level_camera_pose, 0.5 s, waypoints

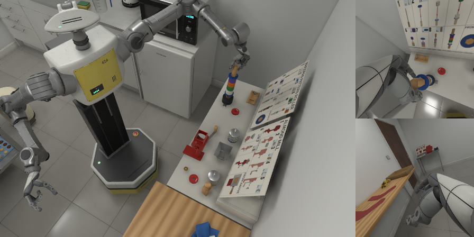R -618 1118 333, 73 49 -47, -51 -7 -86, 48, tips 11 7 134, 16 95 136, 7 47 80, -11 44 71. L 328 965 1047, -40 91 -14, -85 -42 -31, 28, tips 14 -20 134, 16 -82 136, 6 -46 79, -11 -43 71. Base. Camera 2064, -1 81 58, 100 1 0
R346780333573549453449493414048t500500500i500500500m500500500r500500500 L582741512460591486415458469028t500500500i500500500m500500500r500500500 B500500500

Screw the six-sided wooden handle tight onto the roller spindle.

L582741512491591459481458411029t500501500
